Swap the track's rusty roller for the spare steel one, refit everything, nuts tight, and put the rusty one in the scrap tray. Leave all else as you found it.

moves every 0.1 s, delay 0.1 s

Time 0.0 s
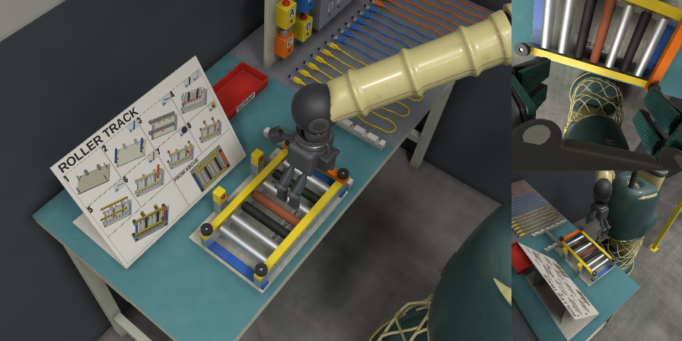C555 R528739412500600500563500578112e639636421

hold
B495500506
B482500520
R501499498 B467499538
R502498496 B457498550
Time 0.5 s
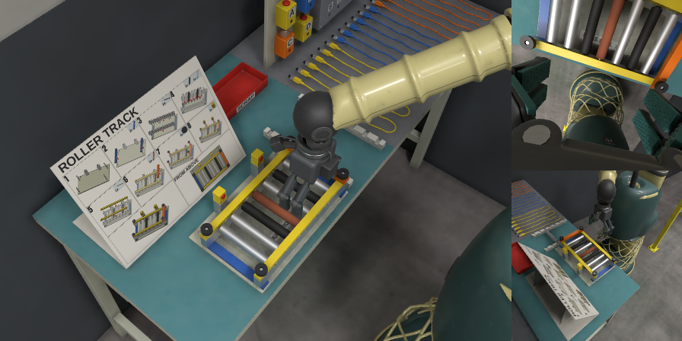C555 R531739400501600500558500581112e642636416

R501499497 B455498552
B461498544
B473499530
hold
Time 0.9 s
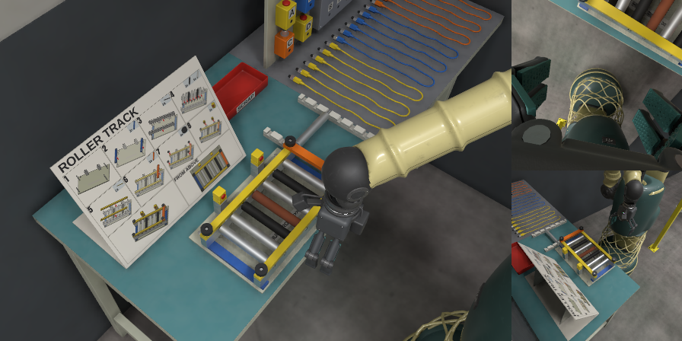C555 R540738374500600501547499588112e648636404

R498501503
hold
hold
hold
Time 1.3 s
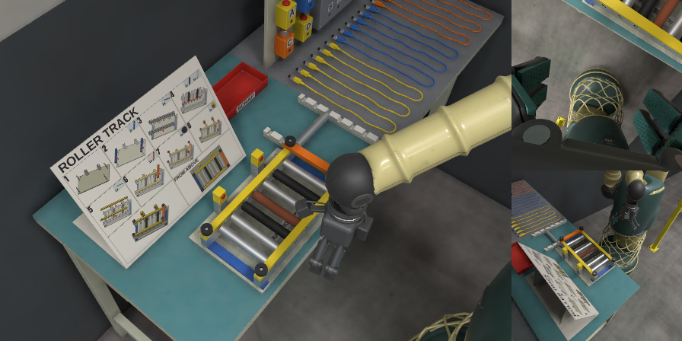C555 R541738374500600500547500588112e648636404

hold
hold
hold
R501499502500502500500
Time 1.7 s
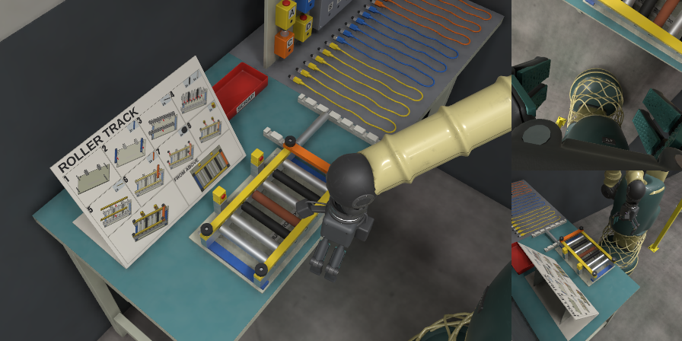C555 R540738374500600500547500588112e648636404

R501498505500504500500e501500506
R501498509500507500500e501500513
R502498513500509500500e501500515
R503497515500511500500e503500518
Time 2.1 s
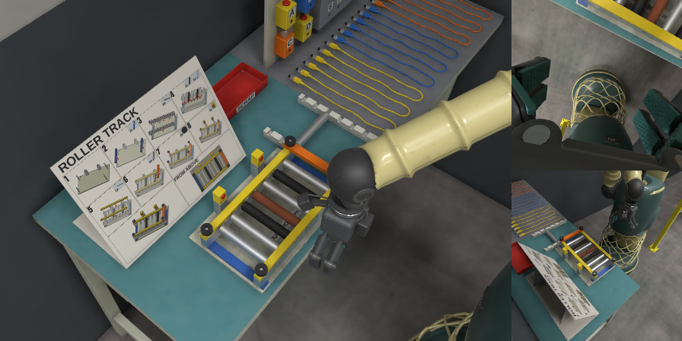C555 R541738378501600500555500583112e649636408

R503496517500514500500e503500521
R504497521500516500500e504501524
R504498524500518500500e504502527
R505498526500520500500e504503530
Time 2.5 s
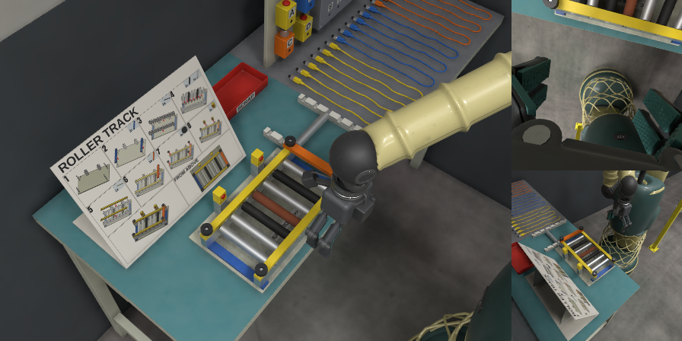C555 R543736386500600500573500568112e651637419

R505498528500521499500e505504532
R505499530500522499500e506505533
R506500531500523500500e507506535
R506500532500524500500e507507536
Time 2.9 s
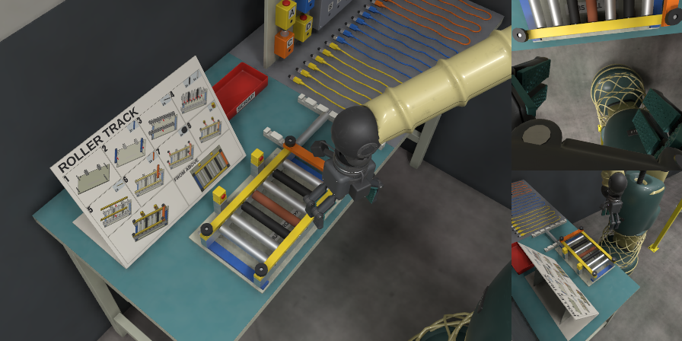C555 R545736399501600499592500540112e653639434

R506502533501525500500e507508535
R506503532501525500500e507509535
R507504531500524500500e507510535
R507505531500524500500e508511533
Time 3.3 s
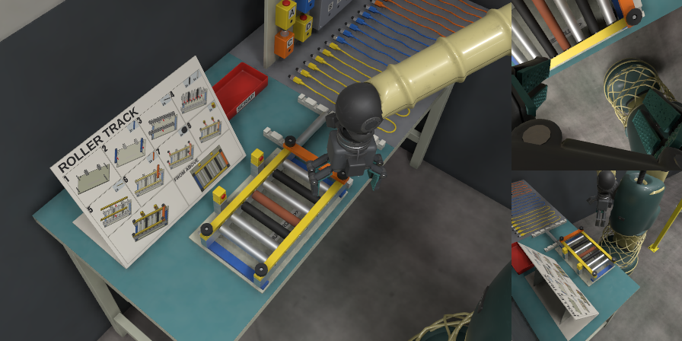C555 R548737414500600499600500503112e657643449

R507506530501523500500e508512531
R506506528501522500500e507512529
R506506526500521500500e507512527
R506506524500519500500e507512524
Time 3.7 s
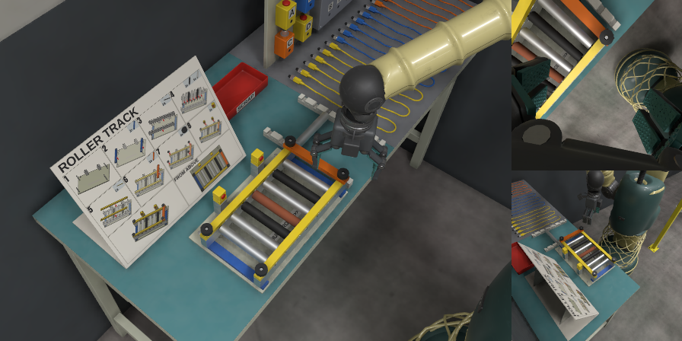C555 R550740426500600499595500469112e660648463

R505506522500517500500e506511521
R505506518500515500500e505510519
R504505515501513500500e504508516
R503504512501510500500e503507512
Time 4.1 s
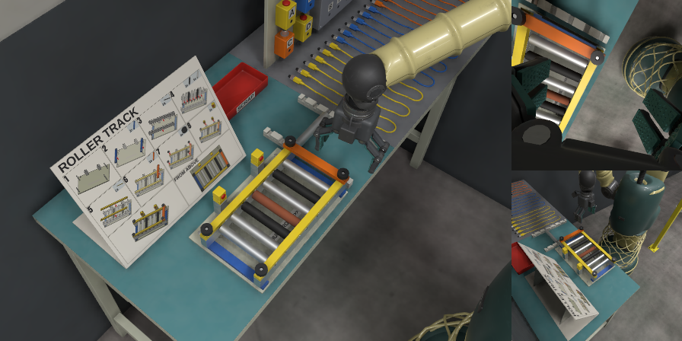C555 R553742435500600500585500448112e663652471

R502503509500507500500e502505508
R502502506500505500500e502503505
Re501502503
hold
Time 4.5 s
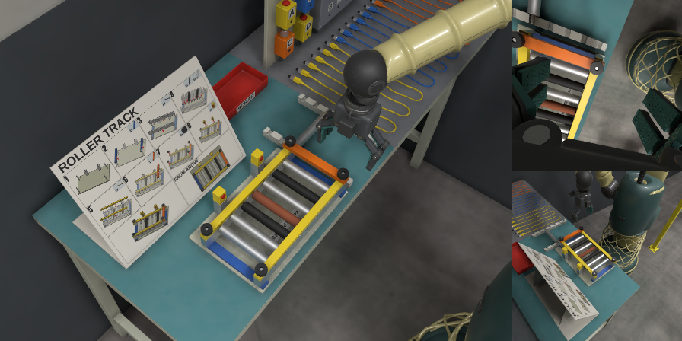C555 R553743438500600500581500441112e664654474

hold
hold
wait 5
R500505499500501500480
R500511499500502500461
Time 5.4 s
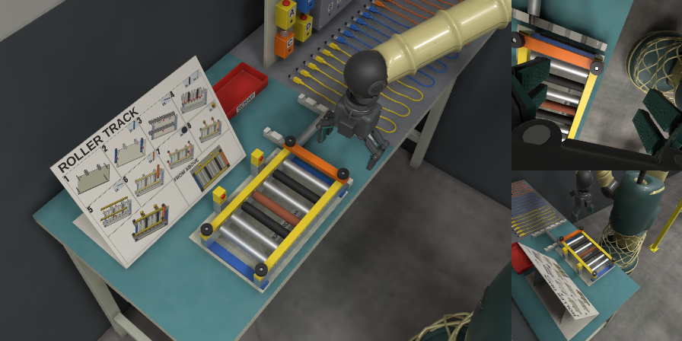C555 R553744437500600500581500441112e664654474

R500514500500502500500
R500515500500502500464
R500515499500502500500e495502502
R500515499500502500481e494503502
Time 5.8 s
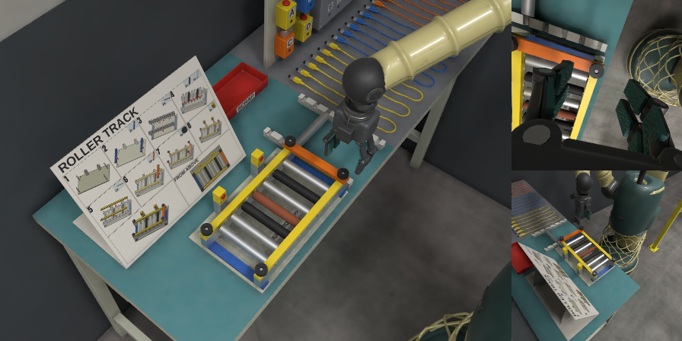C555 R553750437500600500579500438053e661654474

R500517500500502500500e494502501
R500517500e494502501
R500511500
hold
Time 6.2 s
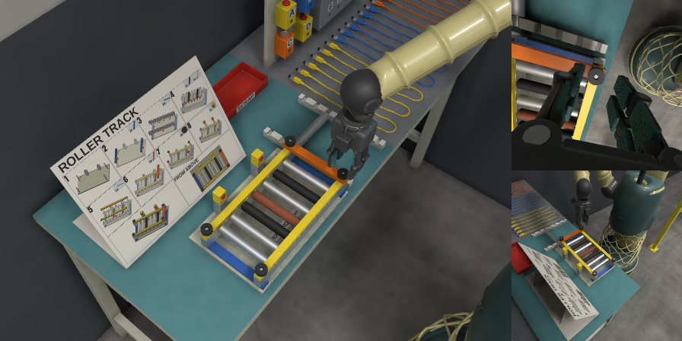C555 R553757437500600500577500437042e659655474

hold
hold
R500507501500500500503
R500515502500500500494
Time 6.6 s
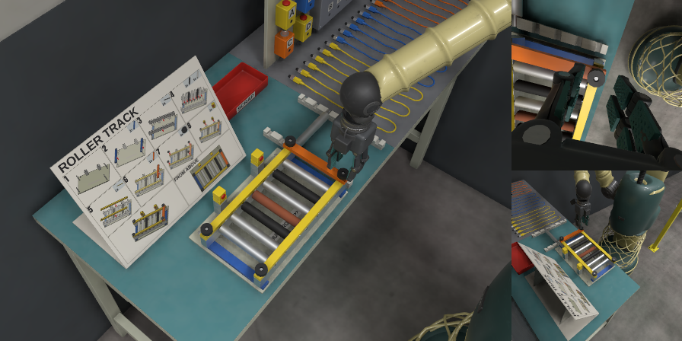C555 R553757437500600500577500437042e659655474

R500518502
R500516500e494503503
R501511499e495503503
R500506500e497501502
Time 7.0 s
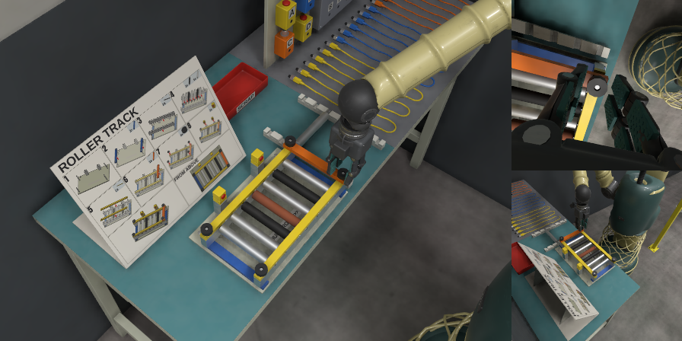C555 R553765438500600500577500437036e656656475

R500503500e499501500
Re500501500
hold
R500499500500500500478
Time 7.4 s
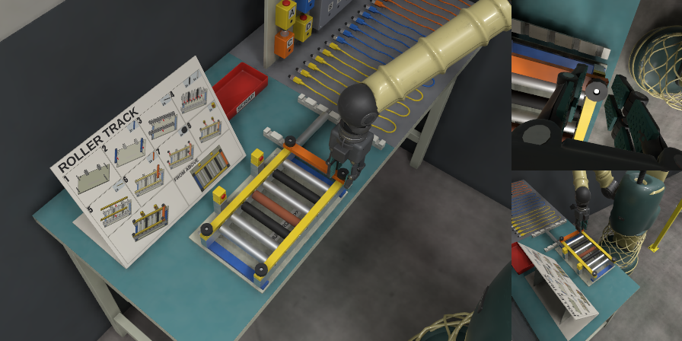C555 R554766438500600500577500437036e656657475

hold
hold
hold
R500500499500497500500
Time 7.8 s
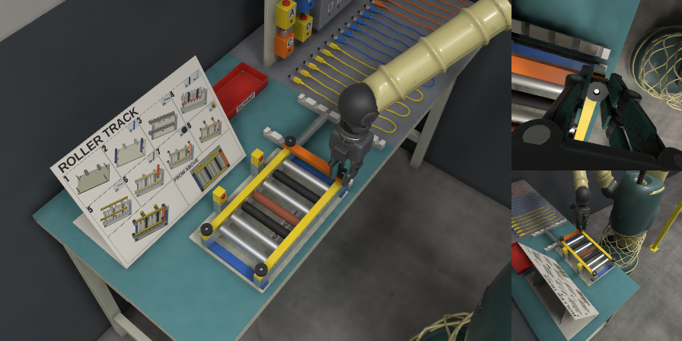C555 R554766438500600500577500437023e656657475

R500500499500477500500e499512517
R500500499500456500500e498524531
R500500499500446500500e497529536
R500500499500444500500e496530535
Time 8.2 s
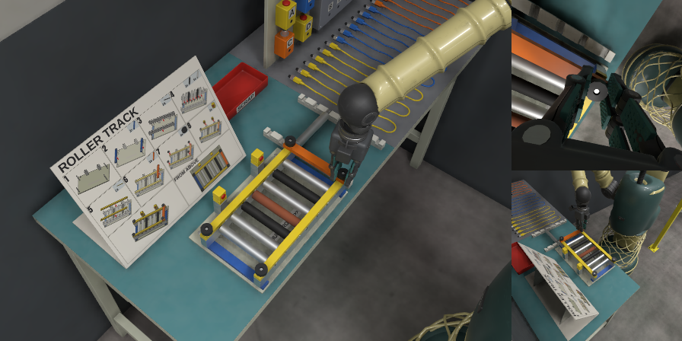C555 R553766438500600500597500475022e655665486

R500500499500444500500e496530532
R500500500500444500500e496530529
R500500500500444500500
R500500500500445500500e495527523
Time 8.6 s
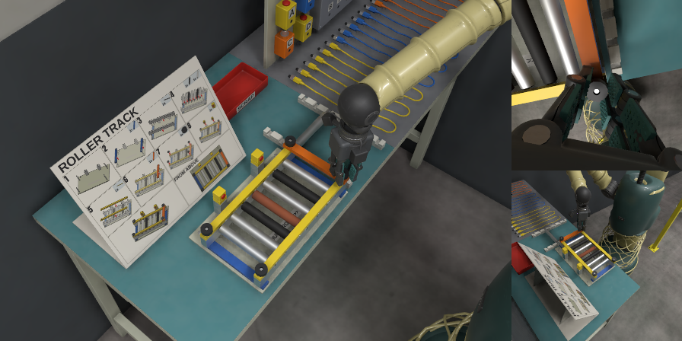C555 R553766438500600500583500556022e653677498

R500500500500445500500e495528522
R501500500500445500500e494526519
R501500500500445500500e494525517
R501500500500445500500
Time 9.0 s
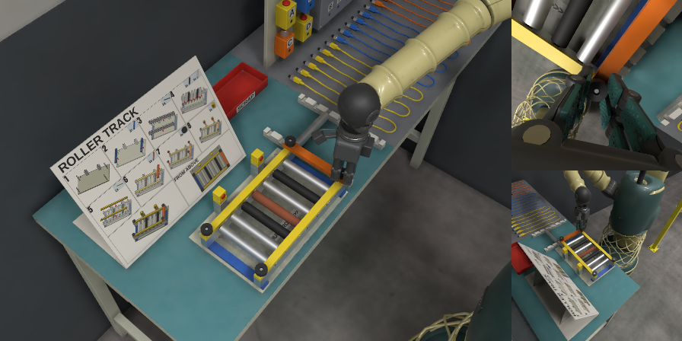C555 R553766438500600500514500599022e651688506

R501500500500446500500e495522513
R501500500501447500500e494523513
R501500501501447500500
R501500501501447500500e495519510
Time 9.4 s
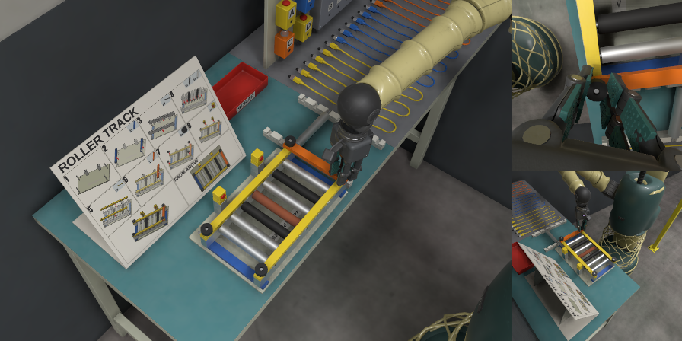C555 R553766438500600500438500578022e648697511

R501500501501447500500
R501500501500448501500e495518508
R501500501500448501500
R501500501501447501500e495518507
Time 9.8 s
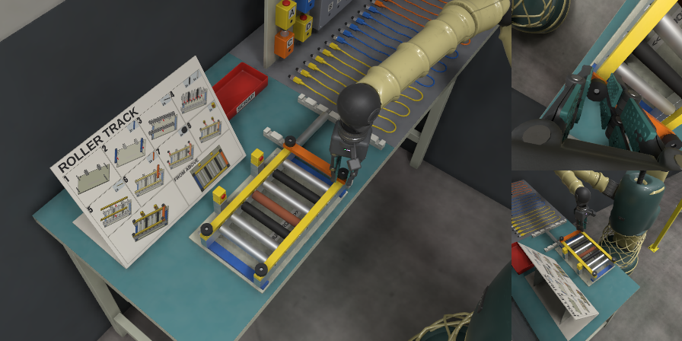C555 R553766438500600500401500510022e646704515

R501500501501447501500
R500500501500448500500e495518507
R500500501500448500500
R500500501500447501500e497516506
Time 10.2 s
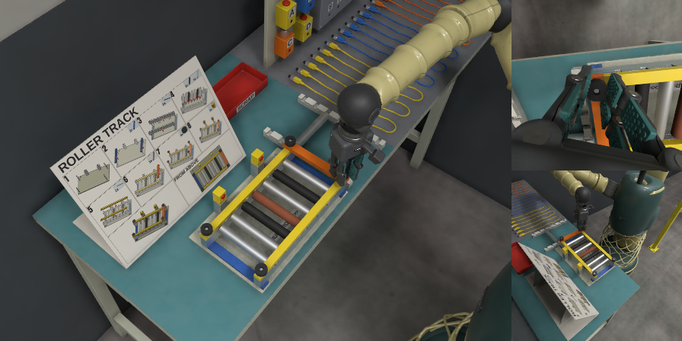C555 R553766438501600500423500436022e644712518

R500500501500447501500e496518506
R500500501500448501500
R500500501500448501500e497515505
R500500501500447501500
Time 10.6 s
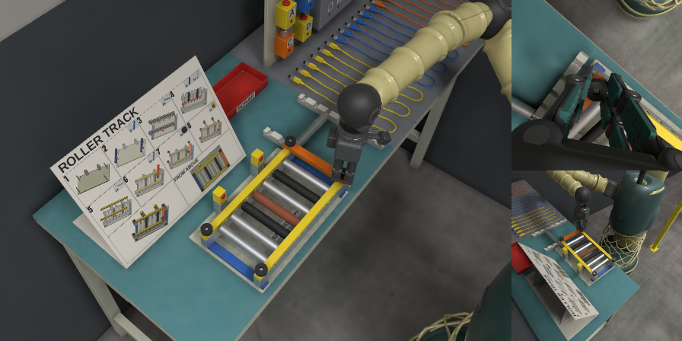C555 R553766438500600500492500400022e642718520

R500500501500454500515e497514504
R500500501500474500512
hold
hold
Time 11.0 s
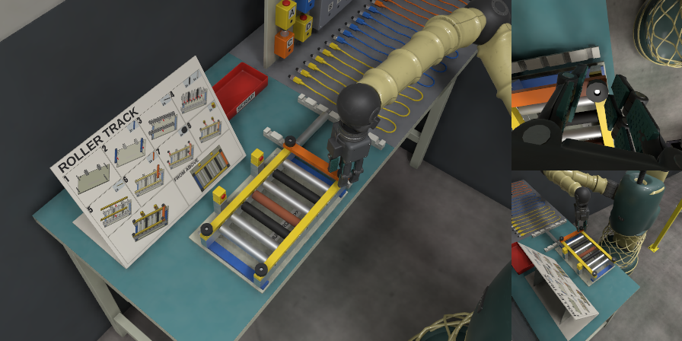C555 R553766438501600500544500410034e641722520

R500500499500507501500
R500500500500526500500
R501500500500544500500e503489497
R500499498500552500500
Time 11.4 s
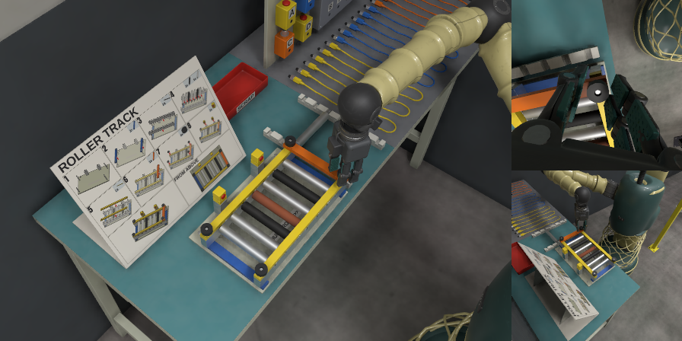C555 R554766438500600500519500402034e642719520

R500500499500553500500e504486496
R500499500500553500500
R500500500500552500500e505486496
R500499499500552500500
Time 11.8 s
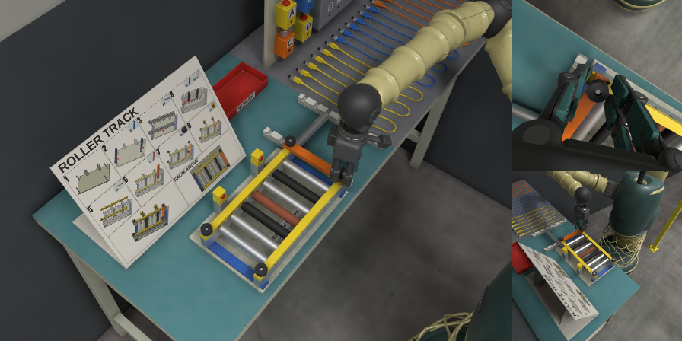C555 R553766438500600500443500418034e644713518

R500499499500553500500e505485495
R500499499500553500500
R500500500500552500500e505484494
R500499500500552500500
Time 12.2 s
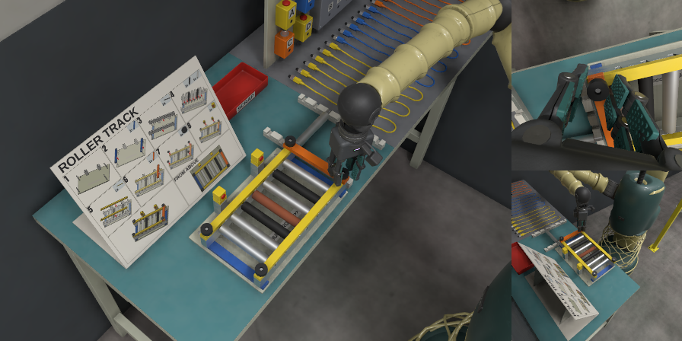C555 R554766438500600500401500484034e646705515

R500500499500552500500e506484493
R500499499500552500500
R499499500500553500500e505483492
R500499500500553500500
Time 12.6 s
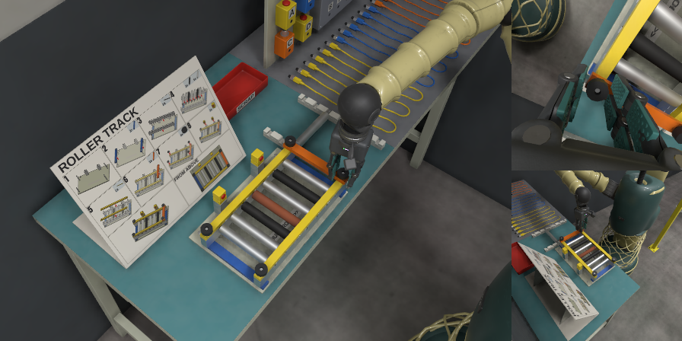C555 R553766438500600500419500559034e648698512

R500500499500552500500e505481490
R500499499500553500500
R500499499500554500500e506480488
R500499500500555500500
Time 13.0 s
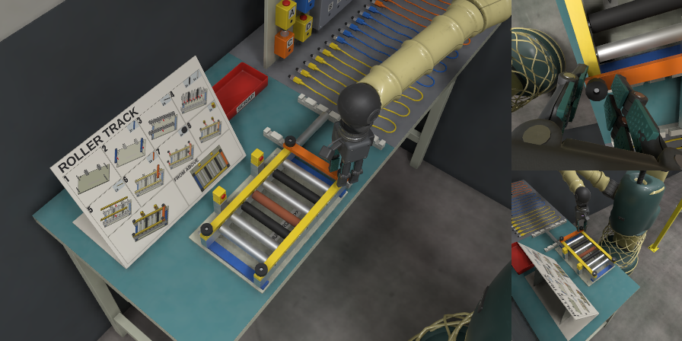C555 R553766438500600500486500599034e651689507

R500500500500555500500e505478485
R500499499500555500500
R500499499500555500500e505476482
R500499499500555500500
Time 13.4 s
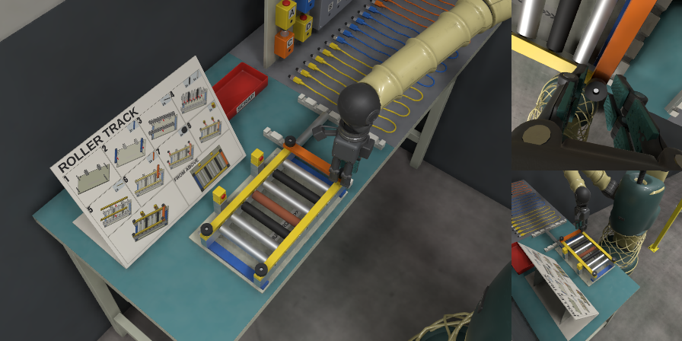C555 R554766438500600500564500577034e653678499

R500500500500555500500e505474477
R500499499500555500500e505474475
R500499499500555500500
R500499499500555500500e504471469
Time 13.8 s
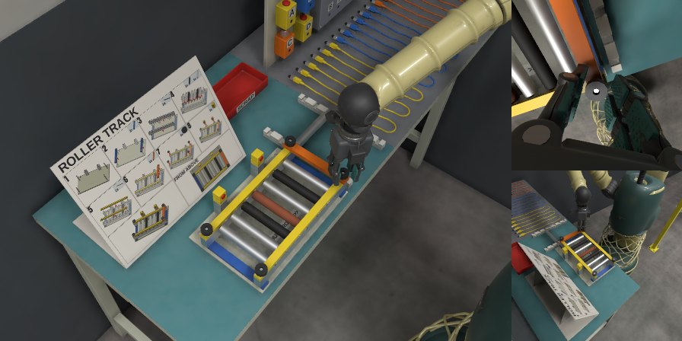C555 R554766438500600500600500504034e655666488

R500499499500555500500
R500500500500544500500e502478471
R500499500500522500500
R500500500500506500500
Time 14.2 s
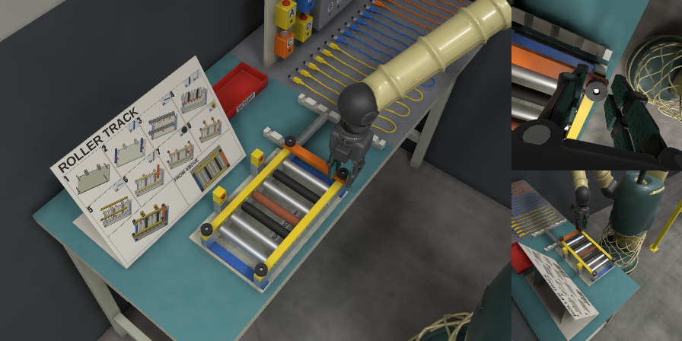C555 R554766438500600500578500438034e656658477

hold
hold
R500499499500499500479
hold
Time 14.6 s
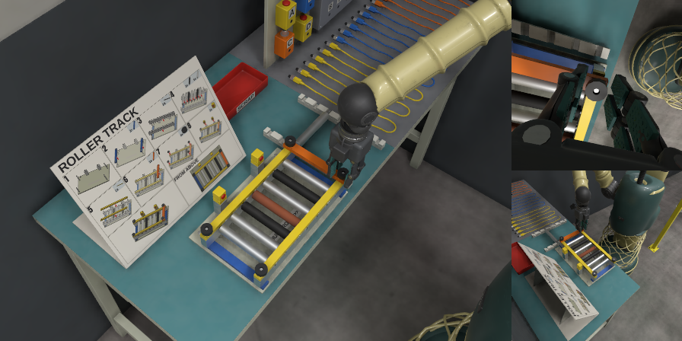C555 R554766438500600500577500436034e656657477

hold
hold
hold
hold
